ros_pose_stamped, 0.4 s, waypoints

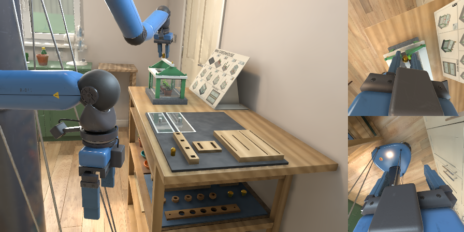R 225 -235 45, 0 0 -100, 0 -100 0, 94. L 254 816 219, 7 25 -97, 98 -22 1, 30. Base. Camera 374 -694 393, -2 94 -33, 100 5 8
right_pose: {position: {x: 0.2252, y: -0.2345, z: 0.0450}, orientation: {x: 1.000, y: 0.000, z: 0.000, w: 0.000}}
right_gripper: {position: 0.0940}
left_pose: {position: {x: 0.2535, y: 0.8163, z: 0.2188}, orientation: {x: -0.772, y: -0.622, z: -0.104, w: 0.077}}
left_gripper: {position: 0.0300}
base: {forward: 0.0000, left: 0.0000, turn_left: 0.000}

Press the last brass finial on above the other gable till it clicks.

right_pose: {position: {x: 0.2251, y: -0.2346, z: 0.0448}, orientation: {x: 1.000, y: 0.000, z: 0.000, w: 0.000}}
left_pose: {position: {x: 0.2529, y: 0.8172, z: 0.2195}, orientation: {x: -0.772, y: -0.622, z: -0.105, w: 0.077}}
base: {forward: -0.0001, left: 0.0001, turn_left: 0.000}
